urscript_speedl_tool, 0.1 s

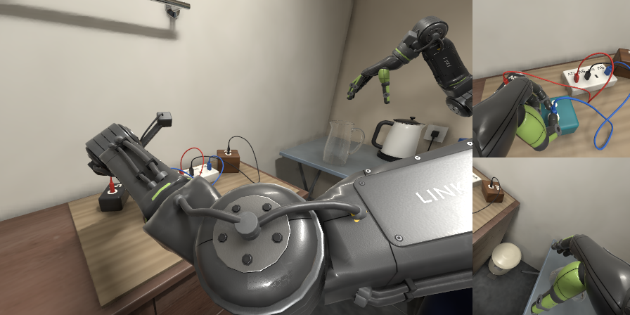R 459 64 762, 0 100 0, -68 0 74, 96, tips 15 -12 123, 21 106 124, 4 106 125, -13 107 122, -28 104 102. L -169 286 480, 43 83 36, 70 -6 -71, 2, tips 19 -34 107, 18 -57 108, 6 -45 62, -10 -44 55, -22 -42 50. Base. Camera 378, 2 38 93, 100 -5 0

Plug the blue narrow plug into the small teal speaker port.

speedl(in_tool([0.000, 0.000, 0.000, 0.00, 0.00, 0.00]), a=5) # right
rq_move(0) # right
set_thumb([0.000, 0.000, 0.000]) # right
set_index([0.000, 0.000, 0.000]) # right
set_middle([0.000, 0.000, 0.000]) # right
set_ring([0.000, 0.000, 0.000]) # right
set_little([0.000, 0.000, 0.000]) # right
speedl(in_tool([0.000, 0.000, 0.012, -0.07, 0.15, 0.48]), a=5) # left
rq_move(255) # left
set_thumb([0.000, 0.000, 0.000]) # left
set_index([0.000, 0.000, 0.000]) # left
set_middle([0.000, 0.000, 0.000]) # left
set_ring([0.000, 0.000, 0.000]) # left
set_little([0.000, 0.000, 0.000]) # left
set_base([0.000, 0.000, 0.00])
